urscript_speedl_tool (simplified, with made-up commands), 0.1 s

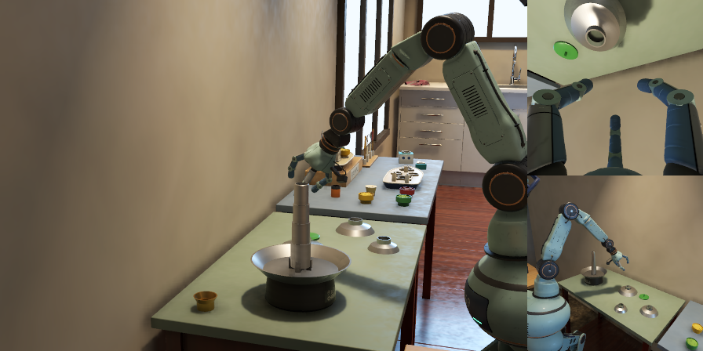R 111 425 1827, -45 80 40, -88 -31 -37, 73, tips 0 -44 147, 39 22 147, -38 22 147. Base. Camera 650, 0 21 98, 100 0 0

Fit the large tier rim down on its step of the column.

speedl(in_tool([-0.010, -0.070, 0.121, 0.51, 0.59, 0.17]), a=5)
rq_move(123)
set_thumb([0.000, 0.000, 0.000])
set_index([0.000, 0.000, 0.000])
set_middle([0.000, 0.000, 0.000])
set_base([0.000, 0.000, 0.00])
